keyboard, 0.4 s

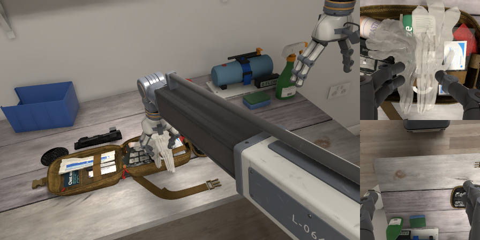R 328 354 638, 0 100 0, -95 0 -30, 126, tips 0 -75 146, 12 74 147, -12 74 147. L -111 607 681, -4 99 13, 96 0 29, 46, tips 0 32 146, 12 -31 146, -12 -31 147. Camera 655, -5 59 80, 100 8 0

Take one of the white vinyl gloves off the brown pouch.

L> f3 j2
